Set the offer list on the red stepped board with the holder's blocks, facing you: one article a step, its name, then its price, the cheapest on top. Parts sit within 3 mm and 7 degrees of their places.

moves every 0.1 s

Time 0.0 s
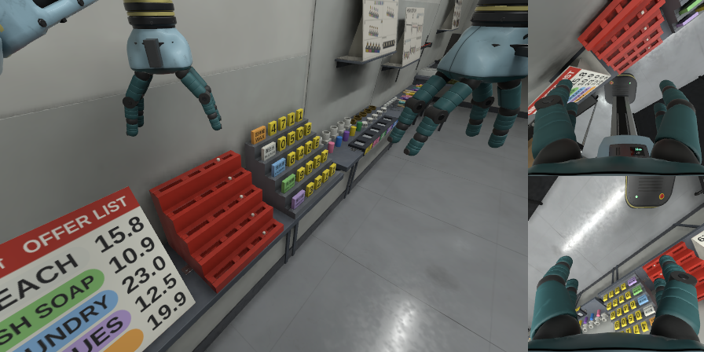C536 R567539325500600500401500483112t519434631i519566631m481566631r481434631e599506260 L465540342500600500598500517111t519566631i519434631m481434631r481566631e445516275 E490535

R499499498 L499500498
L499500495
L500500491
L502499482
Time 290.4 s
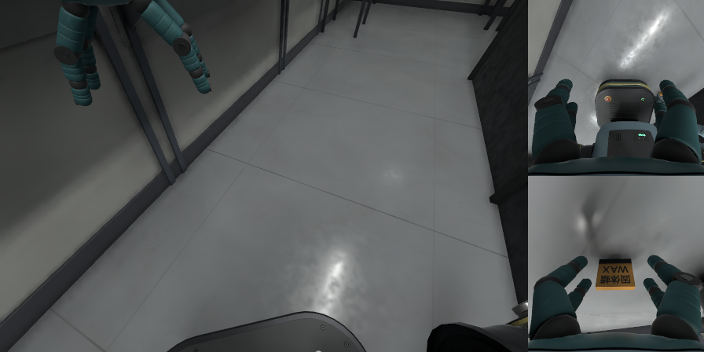C549 R595688244493592538401500483079t518454631i519550631m481550631r481455631e624573255 L467535316500600500598500521111t519566631i519434631m481434631r481566631e425496253 E489549

Rm500486500r500511500
Rm500492499
Rm500494499r500503500
Rm500492499r500505500
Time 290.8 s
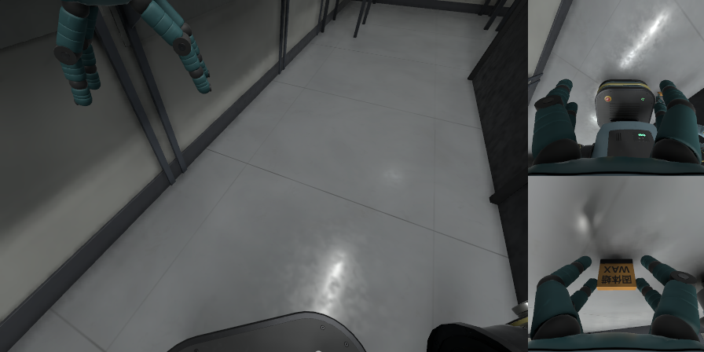C549 R595688244493592538401500483065t518460631i519541631m481536632r481465631e624573255 L467535316500600500598500521111t519566631i519434631m481434631r481566631e425496253 E489549

Rm500490498r500507499
Rm500489498r500509498
Rm500487498r500512498
Rm500486498r500513498
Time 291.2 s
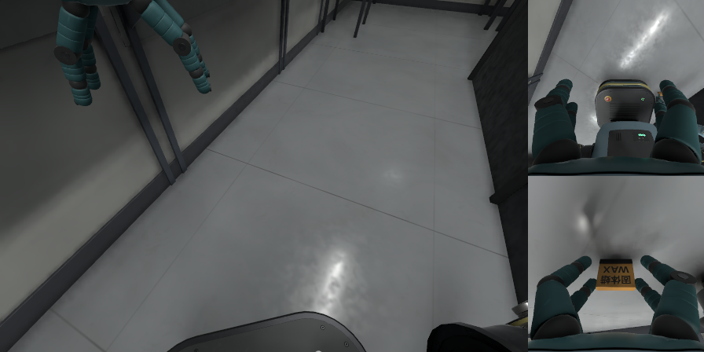C549 R595688244493592538401500483064t518460631i519541631m481534631r481464631e624573255 L467535316500600500598500521111t519566631i519434631m481434631r481566631e425496253 E489549

Rr500515498
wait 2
R500498500 L499499499
R500496500e499497502 L499496499e500496500
R500492500e499493501 L500491499e500492500
R500487500e499488501 L500486499e500486500
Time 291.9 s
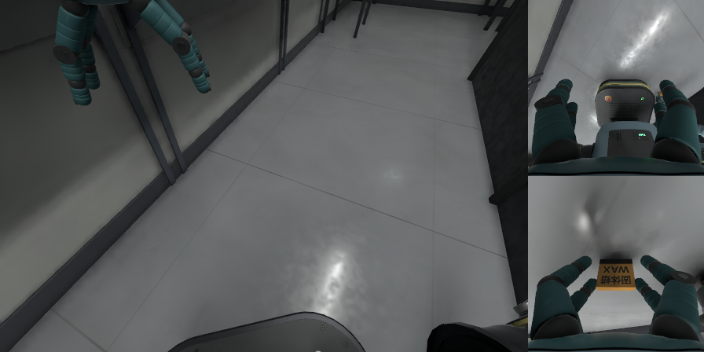C549 R595688244493592538401500483064t518460631i519541631m481534631r481465631e624573256 L467535316500600500598500521111t519566631i519434631m481434631r481566631e425496253 E489549

R500481500e500482500 L500482499e500481500
R500476500e500477500 L499477500e500477500
R500471500e500473500 L499472500e501474500
R500467500e501469500 L499467499e502472501
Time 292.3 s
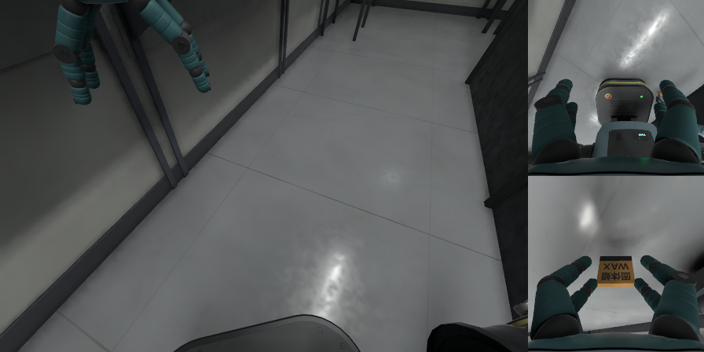C549 R595687244493592538401500483064t518460631i519541631m481534631r481465631e624574256 L467534316500600500598500521111t519566631i519434631m481434631r481566631e425497253 E489549

R500466500e501467500 L500466499e502472501
R500468500e501469500 L500468499e501472500
R500470500e500472500 L500471499e501472500
R500472500e500473500 L499472499e500472500
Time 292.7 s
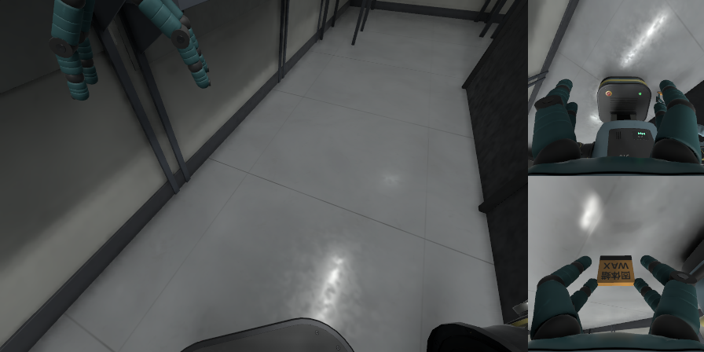C549 R595686244493592538401500483064t518460631i519541631m481534631r481465631e625572256 L467533316500600500598500521111t519566631i519434631m481434631r481566631e426497254 E489549

R500471500e500473500 L499471499e500472500
R500472500e500473500 L499472499e500472500
R500471500e500473500 L499472499e500472500
R500472500e500474500 L499473499e500472500
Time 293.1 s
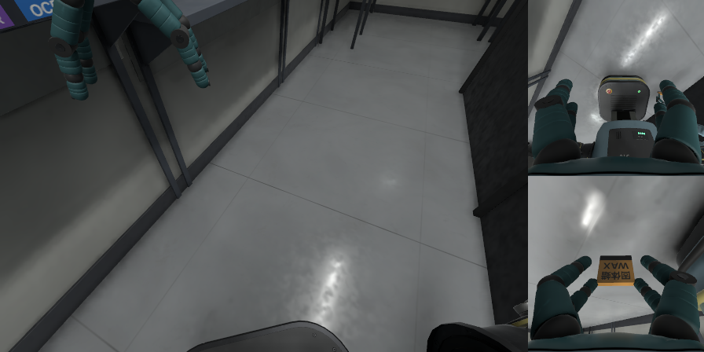C549 R595686244493592538401500483064t518460631i519541631m481534631r481465631e625572256 L467533316500600500598500521111t519566631i519434631m481434631r481566631e426497253 E489549

R500473499e500474499 L499473499e500472500
R500472500e500473499 L500471499e500472501
R500472499e500473499 L500471499e500472501
R500470500e500472500 L500470499e500472501
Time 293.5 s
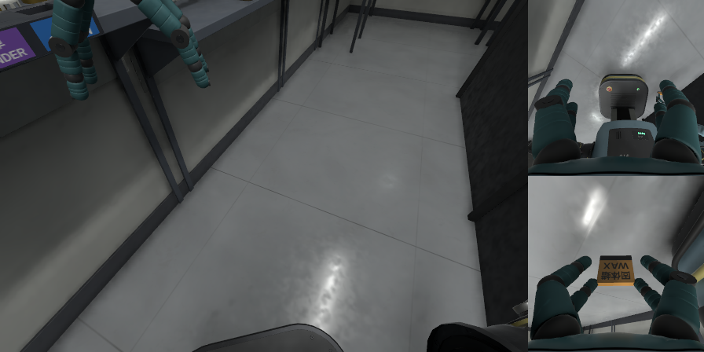C549 R595686244493592538401500483064t518460631i519541631m481534631r481465631e625571256 L467533316500600500598500521111t519566631i519434631m481434631r481566631e426496254 E489549

R499471500e500473500 L499472499e500472500
R499472500e500473500 L499472499e500472500
R500473500e500474500 L499473499e500472500
R500472500e500473500 L499472499e500472500
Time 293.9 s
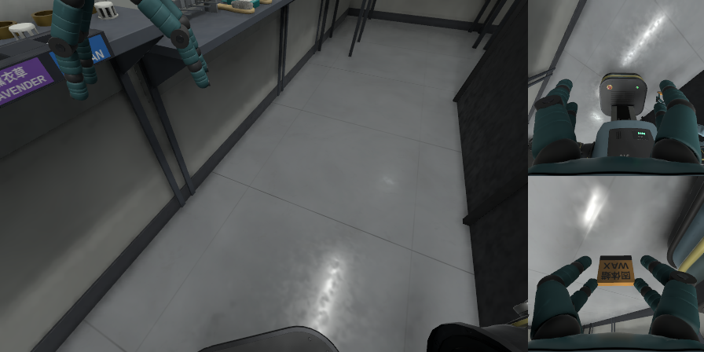C549 R595686244493592538401500483064t518460631i519541631m481534631r481465631e625571256 L467533316500600500598500521111t519566631i519434631m481434631r481566631e426496253 E489549

R500472500e500473500 L499473499e500472500
R500471499e500472500 L499472499e500472500
R500471499e500472500 L500471499e501472500
R500471500e500472500 L500471499e501472500
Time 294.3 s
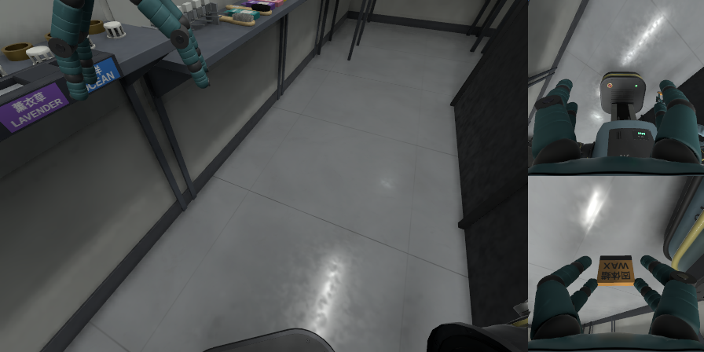C549 R595686244493592538401500483064t518460631i519541631m481534631r481465631e625573256 L467533316500600500598500521111t519566631i519434631m481434631r481566631e426497253 E489549

R500472500e500473500 L500471499e500472500
R500472500e500473499 L499472499e500472500
R499472499e500473499 L499472499e500472500
R499472499e500473499 L499473499e500472500
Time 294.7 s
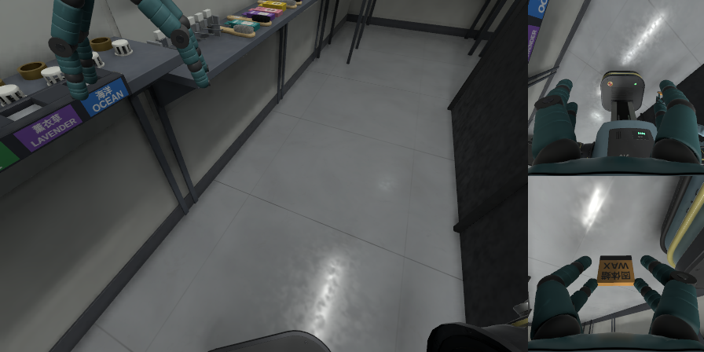C549 R595686244493592538401500483064t518460631i519541631m481534631r481465631e625573256 L467533316500600500598500521111t519566631i519434631m481434631r481566631e426497253 E489549

R500472500e500473500 L499472499e500472500
R500472500e500473500 L499472499e500472500
R500472500e500473500 L499472499e500472500
R500474500e499474500 L499474499e499472500
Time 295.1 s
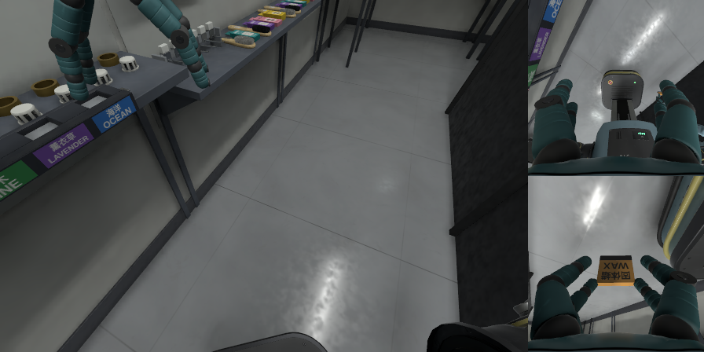C549 R595686244493592538401500483064t518460631i519541631m481534631r481465631e624572256 L467533316500600500598500521111t519566631i519434631m481434631r481566631e426495253 E489549

R500477500e498477499 L499477499e498472500
R500482500e499482499 L499482499e498477500
R500487499 L500488499e499484500
L500493499
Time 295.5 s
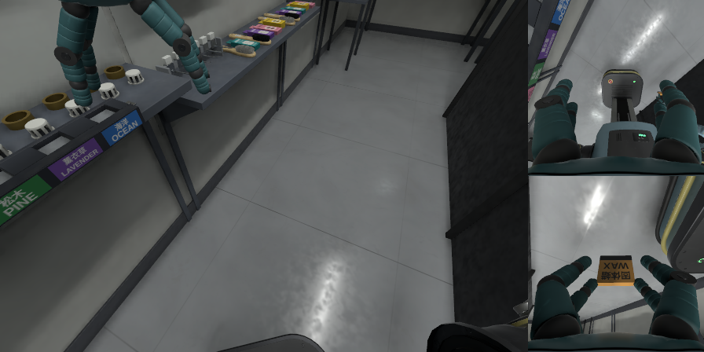C549 R595688244493592538401500483064t518460631i519541631m481534631r481465631e624573256 L467535316500600500598500521111t519566631i519434631m481434631r481566631e425496253 E489549

hold
hold
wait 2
R499497500 L499497499
R499493500e500495500 L499493499e500494500
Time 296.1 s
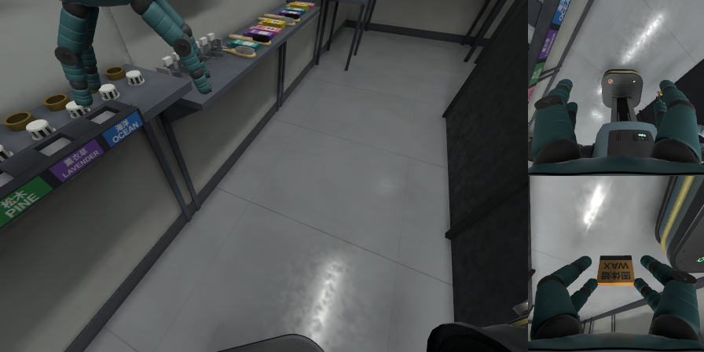C549 R595688244493592538401500483064t518460631i519541631m481534631r481465631e624573256 L467535316500600500598500521111t519566631i519434631m481434631r481566631e425496253 E489549

R500488500e500490500 L499488499e500489500
R500483499e500484500 L499483499e500483500
R500478499e500480500 L499479498e500479500
R500474499e500475500 L499474498e500476500
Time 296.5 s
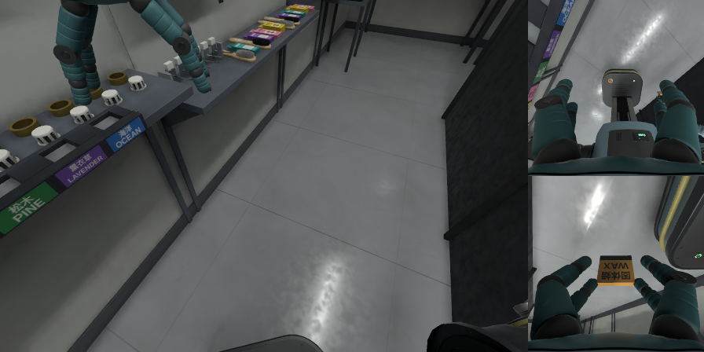C549 R595688244493592538401500483064t518460631i519541631m481534631r481465631e624573256 L467535316500600500598500521111t519566631i519434631m481434631r481566631e425496253 E489549

R500469500e501471500 L499469499e501473500
R500466500e501468500 L499466499e502472501
R499468499e501469500 L499468499e502472500
R499470499e500472500 L500471499e501473500
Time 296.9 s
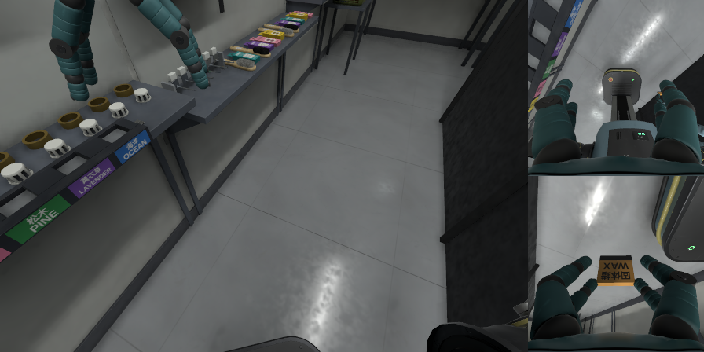C549 R595686244493592538401500483064t518460631i519541631m481534631r481465631e624570256 L467533316500600500598500521111t519566631i519434631m481434631r481566631e426494253 E489549

R499472499e500473500 L499472499e500473500
R500472500e500473500 L499472499e500472500
R500471500e500472500 L499471499e500472500
R500472500e500473500 L499472498e500472500
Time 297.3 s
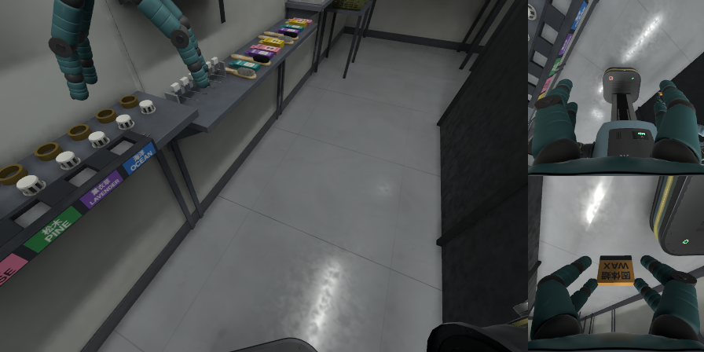C549 R595686244493592538401500483064t518460631i519541631m481534631r481465631e624571256 L467533316500600500598500521111t519566631i519434631m481434631r481566631e426496253 E489549

R500471499e500472500 L499471498e500472500
R500472499e500473499 L499472498e500472500
R499471499e500472500 L499471499e501472500
R499471499e500473500 L499472499e501472500
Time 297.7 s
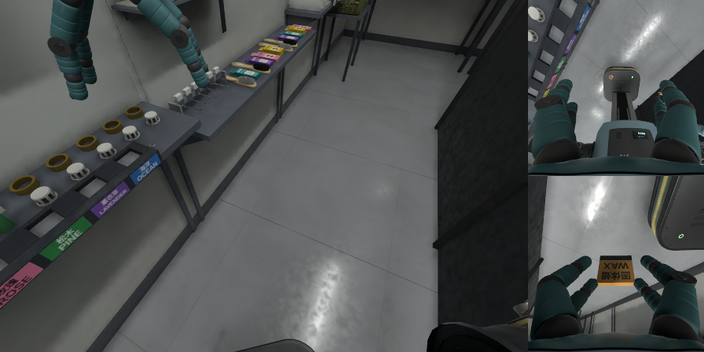C549 R595686244493592538401500483064t518460631i519541631m481534631r481465631e624571256 L466533316500600500598500521111t519566631i519434631m481434631r481566631e426496253 E489549

R499472500e500473500 L499472499e500472500
R500473500e500473500 L499473499e500472500
R500471500e500472500 L499472499e500472500
R500471499e500472500 L499472499e500472500
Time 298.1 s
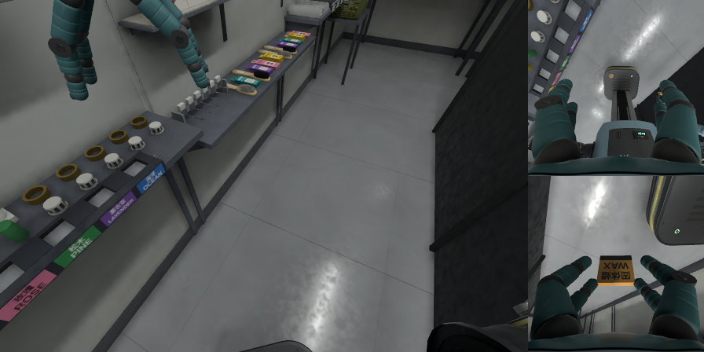C549 R595686244493592538401500483064t518460631i519541631m481534631r481465631e624571256 L466533316500600500598500521111t519566631i519434631m481434631r481566631e426495253 E489549

R500470499e500471500 L500470498e500472500
R499472499e500473499 L500471498e500472500
R499471499e500472499 L499471498e500472500
R499472499e500473500 L499473499e500472500
